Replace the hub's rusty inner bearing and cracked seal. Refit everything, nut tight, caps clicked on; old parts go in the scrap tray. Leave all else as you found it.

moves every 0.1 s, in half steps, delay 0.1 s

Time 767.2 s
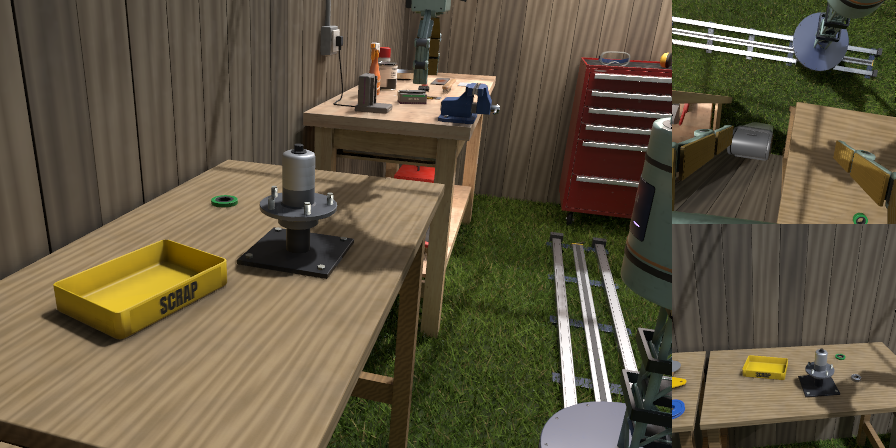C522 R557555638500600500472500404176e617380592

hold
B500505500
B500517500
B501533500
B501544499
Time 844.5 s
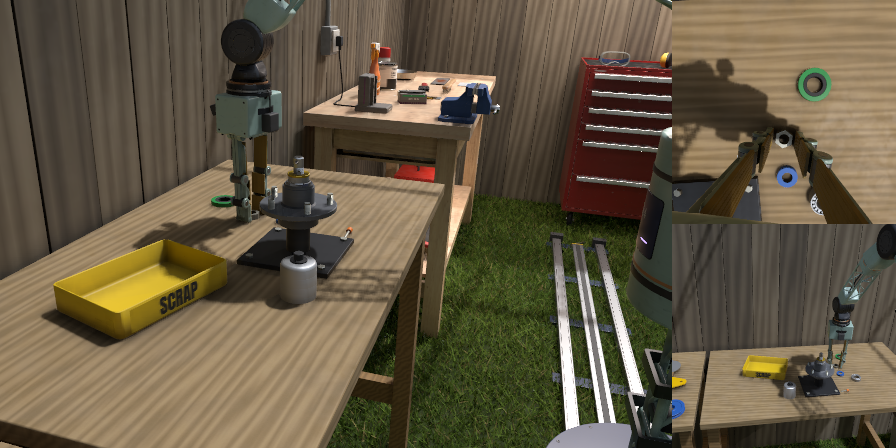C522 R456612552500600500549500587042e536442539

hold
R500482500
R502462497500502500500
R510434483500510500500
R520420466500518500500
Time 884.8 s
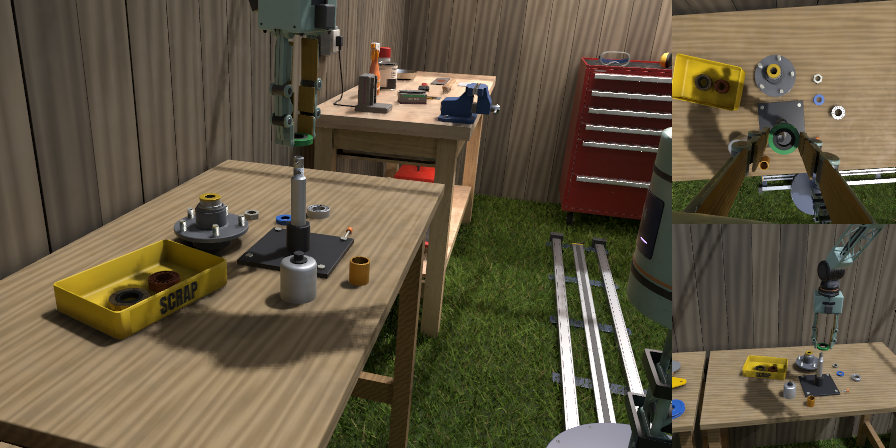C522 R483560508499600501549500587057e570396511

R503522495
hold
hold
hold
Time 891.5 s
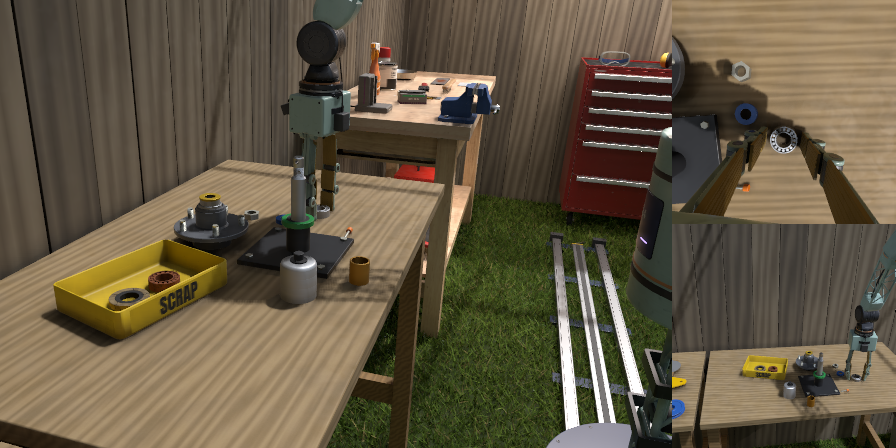C522 R492612559500600500549500587066e548425545

R500498500
hold
hold
R500500500
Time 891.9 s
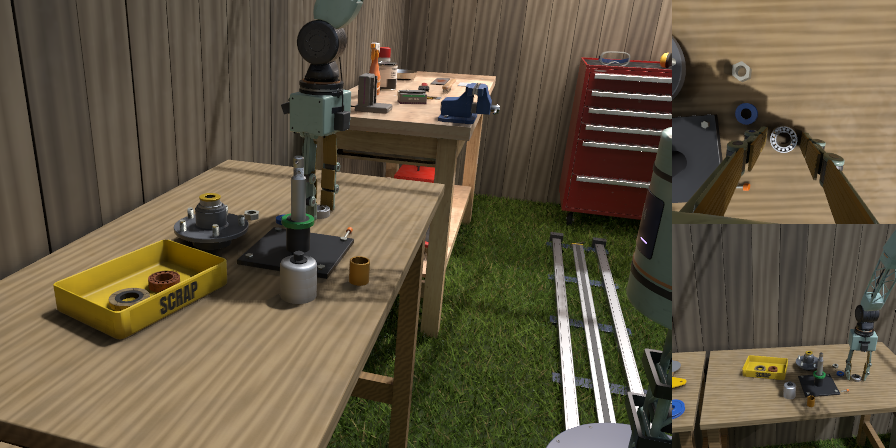C522 R492612559500600500549500587066e548424545

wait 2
R500500500500500500460
R500500500500500500460
R500500500500500500460
R500500500500500500460
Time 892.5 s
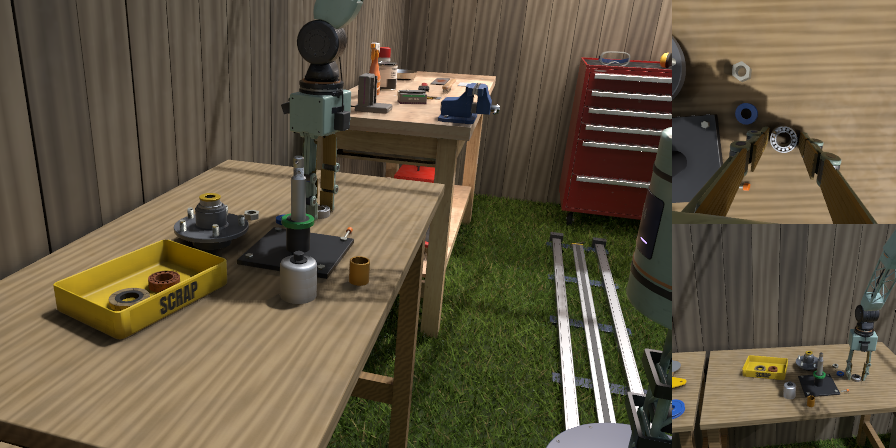C522 R492612559500600500549500587053e548424545

R500500500500500500460
R500500500500500500490
R500492500500500500490
R500480500500500500490
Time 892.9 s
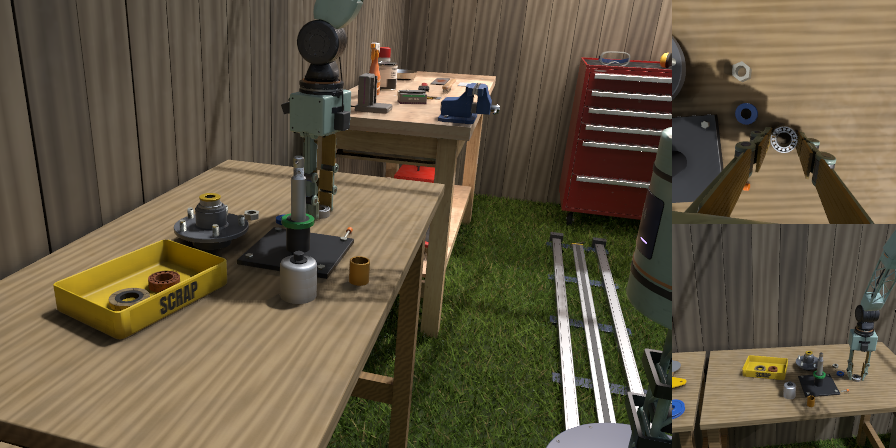C522 R492612559500600500549500587049e548424545

R499452497
R499420495
R497396485
R496392472
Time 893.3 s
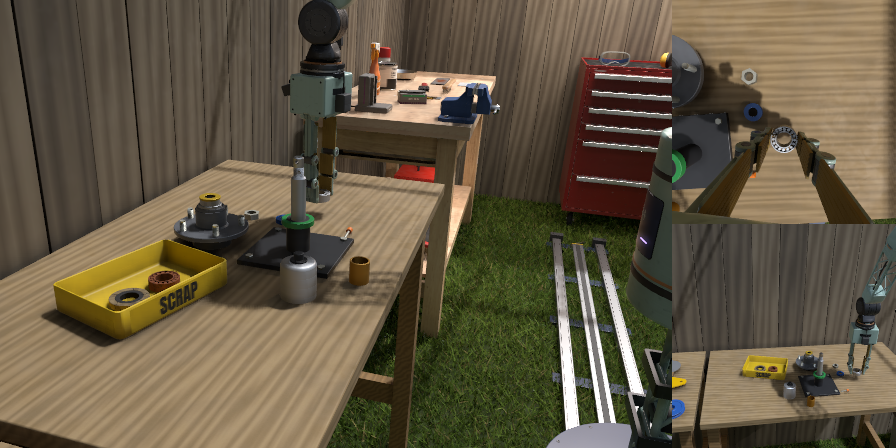C522 R492603558499600500549500587049e553418544

R493402452
R490412434
R488424418
R484432412
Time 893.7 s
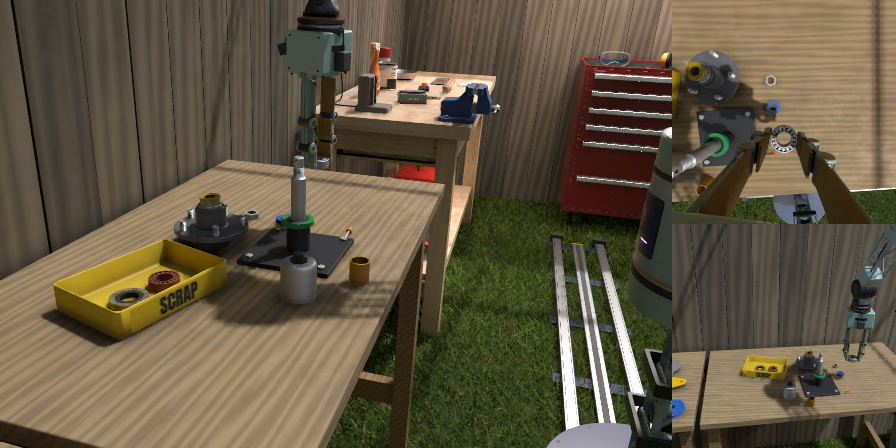C522 R490580547499600501549500587049e563404536

R485436408
R486438406
R484438405
R485438403
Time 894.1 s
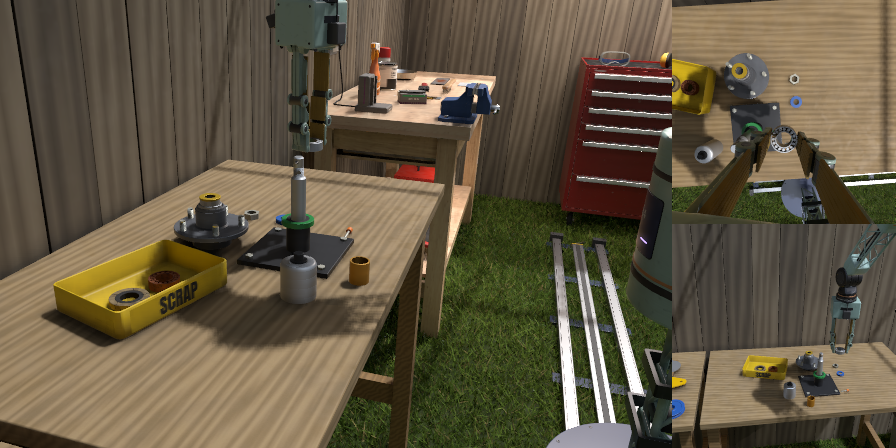C522 R487566527499600501549499587049e569397523

R486456410
R485480419
R489510440
R494530466
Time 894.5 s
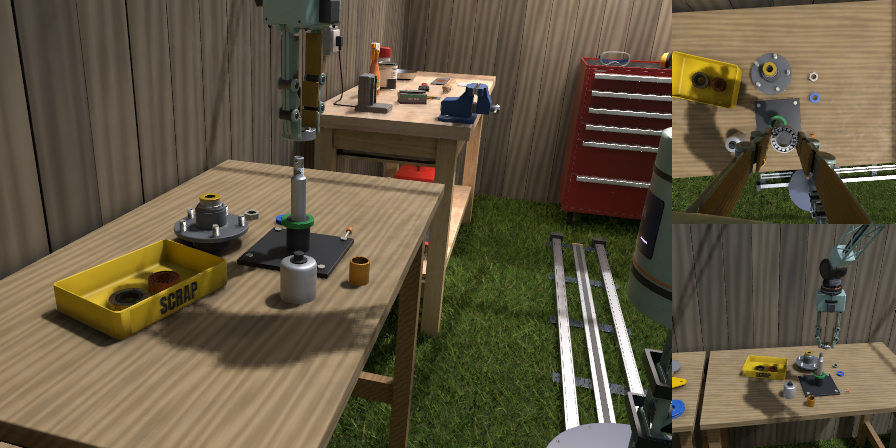C522 R484558511500600501549499587049e572394512

R498530487
hold
R500502500
hold
